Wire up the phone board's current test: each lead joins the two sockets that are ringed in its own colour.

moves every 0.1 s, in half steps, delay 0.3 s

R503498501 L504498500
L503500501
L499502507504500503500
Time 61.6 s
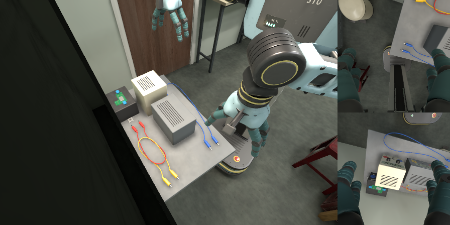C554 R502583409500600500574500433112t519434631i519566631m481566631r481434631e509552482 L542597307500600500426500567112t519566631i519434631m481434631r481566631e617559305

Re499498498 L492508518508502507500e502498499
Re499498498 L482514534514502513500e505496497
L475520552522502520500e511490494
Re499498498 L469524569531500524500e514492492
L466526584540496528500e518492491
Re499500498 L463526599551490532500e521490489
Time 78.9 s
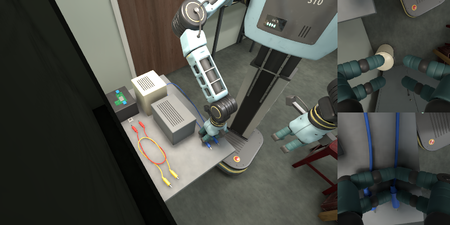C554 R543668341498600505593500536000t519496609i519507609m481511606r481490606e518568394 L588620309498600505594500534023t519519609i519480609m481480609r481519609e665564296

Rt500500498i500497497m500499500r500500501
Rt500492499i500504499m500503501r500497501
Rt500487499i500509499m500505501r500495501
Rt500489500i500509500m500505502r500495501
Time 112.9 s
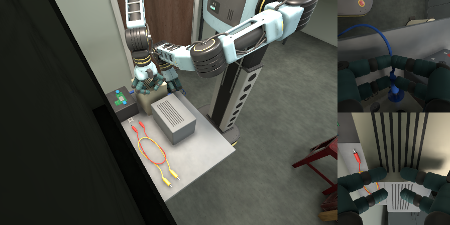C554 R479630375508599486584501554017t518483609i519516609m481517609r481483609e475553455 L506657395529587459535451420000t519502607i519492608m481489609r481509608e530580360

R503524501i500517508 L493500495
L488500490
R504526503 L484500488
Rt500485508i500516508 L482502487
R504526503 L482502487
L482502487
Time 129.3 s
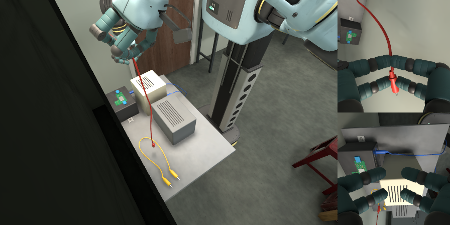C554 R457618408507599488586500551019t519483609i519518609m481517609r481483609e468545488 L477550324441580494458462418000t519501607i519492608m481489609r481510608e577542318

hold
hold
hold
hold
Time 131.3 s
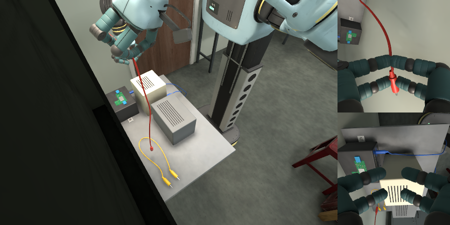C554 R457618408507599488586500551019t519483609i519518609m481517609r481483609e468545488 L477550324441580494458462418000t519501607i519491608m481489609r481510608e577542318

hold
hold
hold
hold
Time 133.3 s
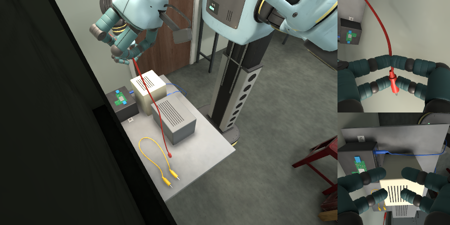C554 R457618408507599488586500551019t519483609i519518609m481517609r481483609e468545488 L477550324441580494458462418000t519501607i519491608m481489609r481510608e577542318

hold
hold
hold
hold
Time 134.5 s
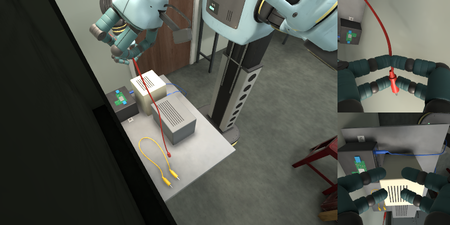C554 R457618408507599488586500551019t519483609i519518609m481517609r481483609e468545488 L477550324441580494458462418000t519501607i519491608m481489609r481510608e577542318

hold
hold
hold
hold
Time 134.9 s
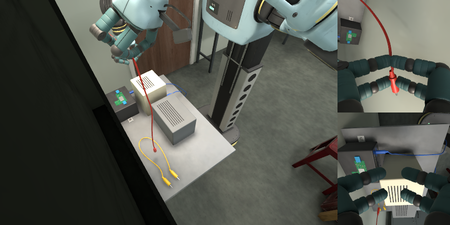C554 R457618408507599488586500551019t519483609i519518609m481517609r481483609e468545488 L477550324441580494458462418000t519501607i519491608m481489609r481510608e577542318

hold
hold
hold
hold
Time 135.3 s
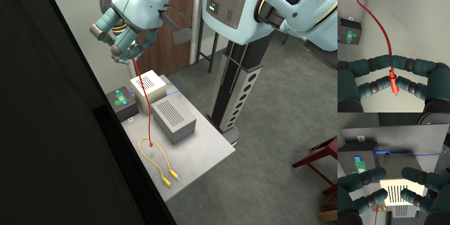C554 R457618408507599488586500551019t519483609i519518609m481517609r481483609e468545488 L477550324441580494458462418000t519501607i519491608m481489609r481510608e577542318

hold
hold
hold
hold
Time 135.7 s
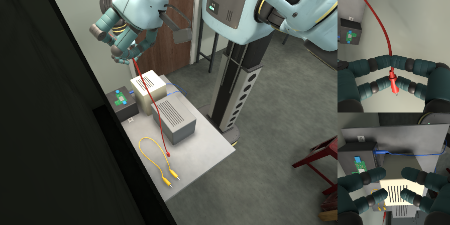C554 R457618408507599488586500551019t519483609i519518609m481517609r481483609e468545488 L477550324441580494458462418000t519501607i519491608m481489609r481510608e577542318

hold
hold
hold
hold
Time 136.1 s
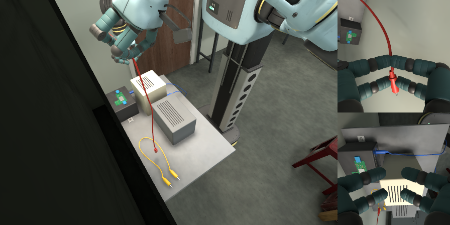C554 R457618408507599488586500551019t519483609i519518609m481517609r481483609e468545488 L477550324441580494458462418000t519501607i519491608m481489609r481510608e577542318

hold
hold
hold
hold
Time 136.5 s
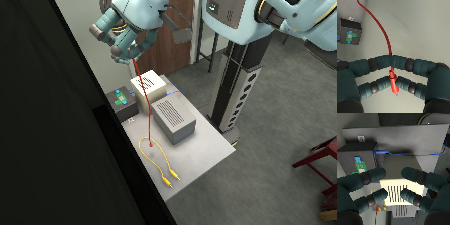C554 R457618408507599488586500551019t519483609i519518609m481517609r481483609e468545488 L477550324441580494458462418000t519501607i519491608m481489609r481510608e577542318

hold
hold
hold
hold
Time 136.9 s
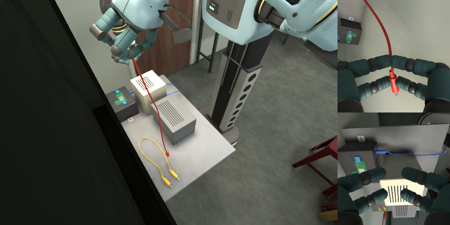C554 R457618408507599488586500551019t519483609i519518609m481517609r481483609e468545488 L477550324441580494458462418000t519501607i519491608m481489609r481510608e577542318

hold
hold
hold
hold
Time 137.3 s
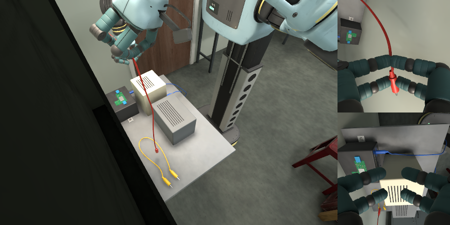C554 R457618408507599488586500551019t519483609i519518609m481517609r481483609e468545488 L477550324441580494458462418000t519501607i519491608m481489609r481510608e577542318

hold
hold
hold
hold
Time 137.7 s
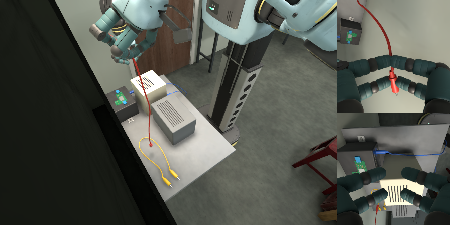C554 R457618408507599488586500551019t519483609i519518609m481517609r481483609e468545488 L477550324441580494458462418000t519501607i519491608m481489609r481510608e577542318

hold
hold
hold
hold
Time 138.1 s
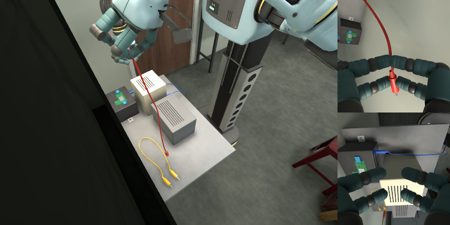C554 R457618408507599488586500551019t519483609i519518609m481517609r481483609e468545488 L477550324441580494458462418000t519501607i519491608m481489609r481510608e577542318

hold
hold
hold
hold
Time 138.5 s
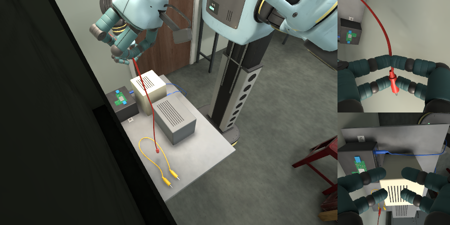C554 R457618408507599488586500551019t519483609i519518609m481517609r481483609e468545488 L477550324441580494458462418000t519501607i519491608m481489609r481510608e577542318

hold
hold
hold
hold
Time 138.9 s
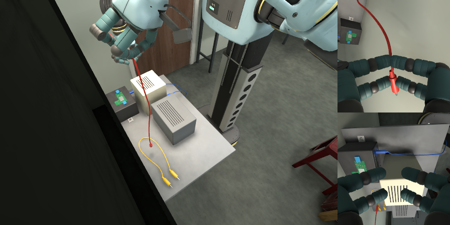C554 R457618408507599488586500551019t519483609i519518609m481517609r481483609e468545488 L477550324441580494458462418000t519501607i519491608m481489609r481510608e577542318

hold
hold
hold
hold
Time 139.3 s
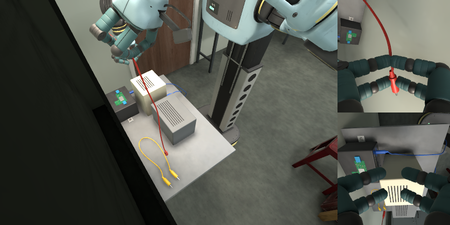C554 R457618408507599488586500551019t519483609i519518609m481517609r481483609e468545488 L477550324441580494458462418000t519501607i519491608m481489609r481510608e577542318

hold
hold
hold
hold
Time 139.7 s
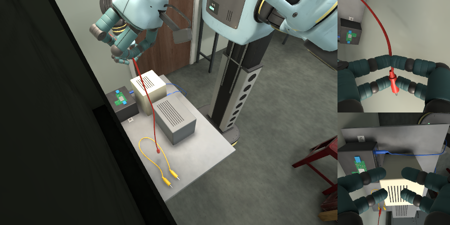C554 R457618408507599488586500551019t519483609i519518609m481517609r481483609e468545488 L477550324441580494458462418000t519501607i519491608m481489609r481510608e577542318

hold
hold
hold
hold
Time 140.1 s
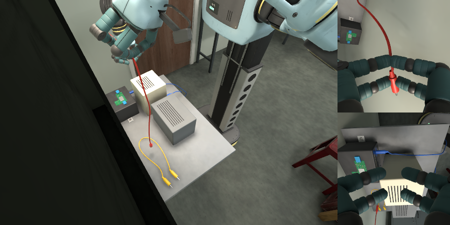C554 R457618408507599488586500551019t519483609i519518609m481517609r481483609e468545488 L477550324441580494458462418000t519501607i519491608m481489609r481510608e577542318

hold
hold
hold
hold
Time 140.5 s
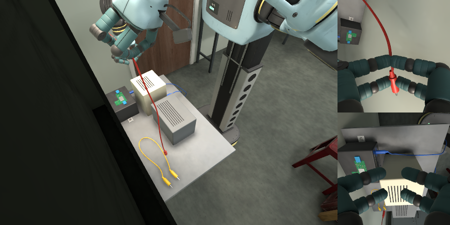C554 R457618408507599488586500551019t519483609i519518609m481517609r481483609e468545488 L477550324441580494458462418000t519501607i519491608m481489609r481510608e577542318

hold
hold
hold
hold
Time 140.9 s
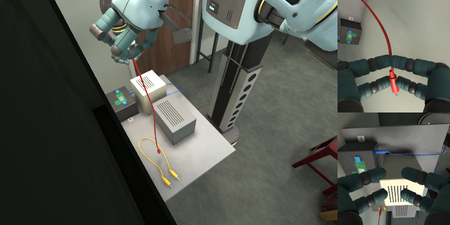C554 R457618408507599488586500551019t519483609i519518609m481517609r481483609e468545488 L477550324441580494458462418000t519501607i519491608m481489609r481510608e577542318

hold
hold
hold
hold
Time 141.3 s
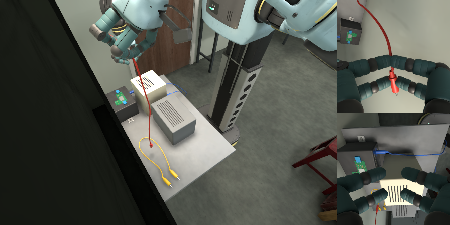C554 R457618408507599488586500551019t519483609i519518609m481517609r481483609e468545488 L477550324441580494458462418000t519501607i519491608m481489609r481510608e577542318

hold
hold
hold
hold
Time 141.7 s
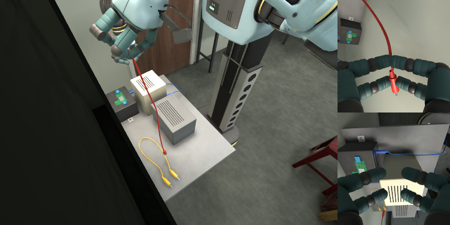C554 R457618408507599488586500551019t519483609i519518609m481517609r481483609e468545488 L477550324441580494458462418000t519501607i519491608m481489609r481510608e577542318

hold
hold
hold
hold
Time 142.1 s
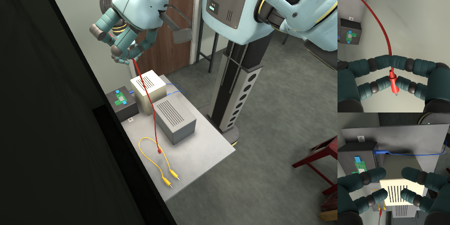C554 R457618408507599488586500551019t519483609i519518609m481517609r481483609e468545488 L477550324441580494458462418000t519501607i519491609m481489609r481510608e577542318

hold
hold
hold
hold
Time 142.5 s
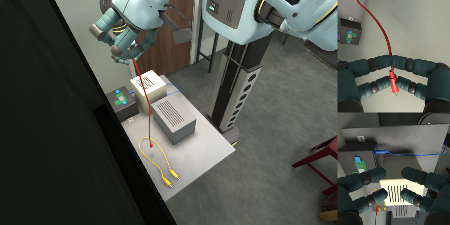C554 R457618408507599488586500551019t519483609i519518609m481517609r481483609e468545488 L477550324441580494458462418000t519501607i519491609m481489609r481510608e577542318

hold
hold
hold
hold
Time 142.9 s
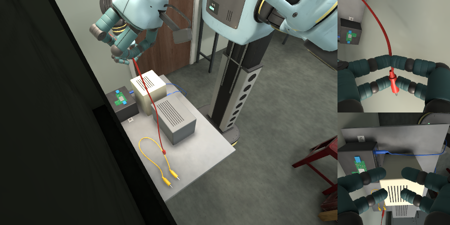C554 R457618408507599488586500551019t519483609i519518609m481517609r481483609e468545488 L477550324441580494458462418000t519501607i519491609m481489609r481510608e577542318

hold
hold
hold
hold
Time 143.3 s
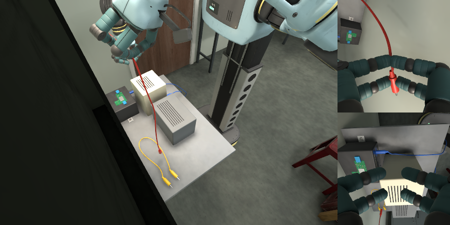C554 R457618408507599488586500551019t519483609i519518609m481517609r481483609e468545488 L477550324441580494458462418000t519501607i519491609m481489609r481510608e577542318

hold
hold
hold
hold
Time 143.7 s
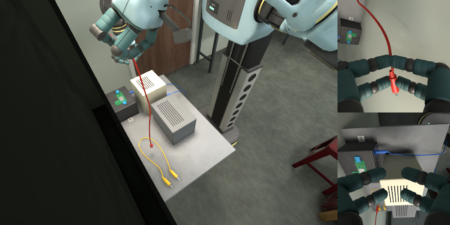C554 R457618408507599488586500551019t519483609i519518609m481517609r481483609e468545488 L477550324441580494458462418000t519501607i519491609m481489609r481510608e577542318

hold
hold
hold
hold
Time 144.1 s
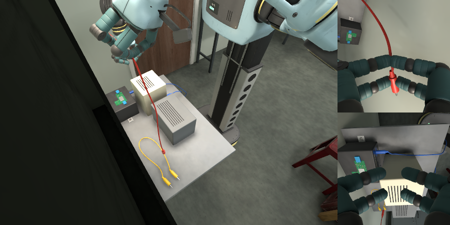C554 R457618408507599488586500551019t519483609i519518609m481517609r481483609e468545488 L477550324441580494458462418000t519501607i519491609m481489609r481510608e577542318

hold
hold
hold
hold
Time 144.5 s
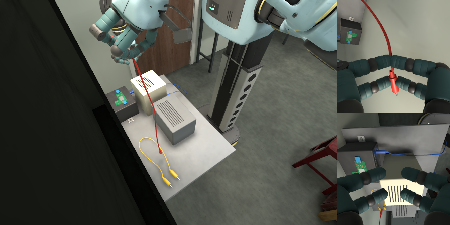C554 R457618408507599488586500551019t519483609i519518609m481517609r481483609e468545488 L477550324441580494458462418000t519501607i519491609m481489609r481510608e577542318

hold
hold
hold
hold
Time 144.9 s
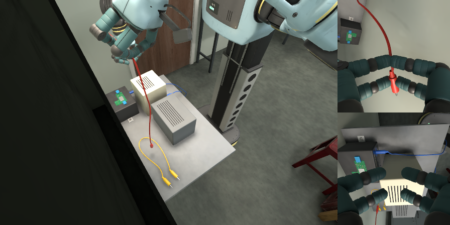C554 R457618408507599488586500551019t519483609i519518609m481517609r481483609e468545488 L477550324441580494458462418000t519501607i519491609m481489609r481510608e577542318

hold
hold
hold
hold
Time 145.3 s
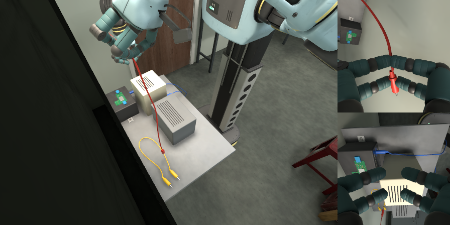C554 R457618408507599488586500551019t519483609i519518609m481517609r481483609e468545488 L477550324441580494458462418000t519501607i519491609m481489609r481510608e577542318

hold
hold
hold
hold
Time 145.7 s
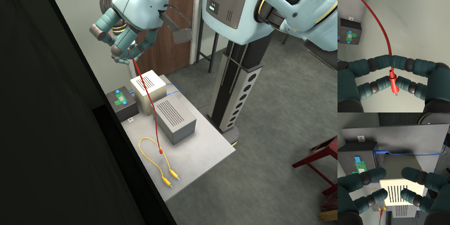C554 R457618408507599488586500551019t519483609i519518609m481517609r481483609e468545488 L477550324441580494458462418000t519501607i519491609m481489609r481510608e577542318

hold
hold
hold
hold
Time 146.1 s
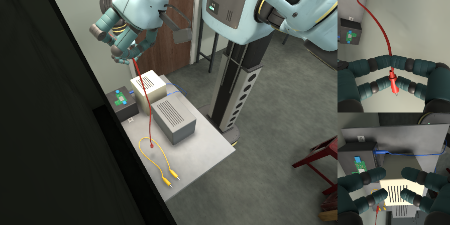C554 R457618408507599488586500551019t519483609i519518609m481517609r481483609e468545488 L477550324441580494458462418000t519501607i519491609m481489609r481510608e577542318

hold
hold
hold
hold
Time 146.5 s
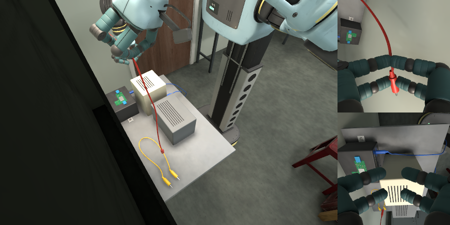C554 R457618408507599488586500551019t519483609i519518609m481517609r481483609e468545488 L477550324441580494458462418000t519501607i519491609m481489609r481510608e577542318

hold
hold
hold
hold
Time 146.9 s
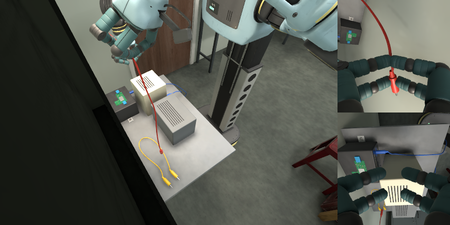C554 R457618408507599488586500551019t519483609i519518609m481517609r481483609e468545488 L477550324441580494458462418000t519501607i519491609m481489609r481510608e577542318

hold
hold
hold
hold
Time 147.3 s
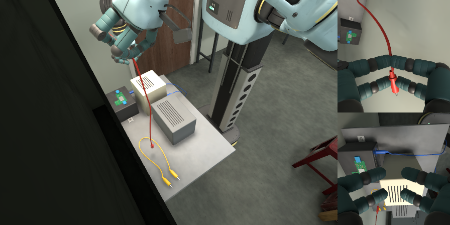C554 R457618408507599488586500551019t519483609i519518609m481517609r481483609e468545488 L477550324441580494458462418000t519501607i519491609m481489609r481510608e577542318

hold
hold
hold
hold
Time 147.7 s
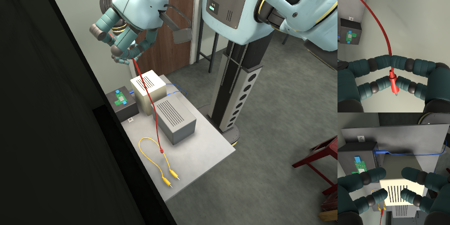C554 R457618408507599488586500551019t519483609i519518609m481517609r481483609e468545488 L477550324441580494458462418000t519501607i519491609m481489609r481510608e577542318

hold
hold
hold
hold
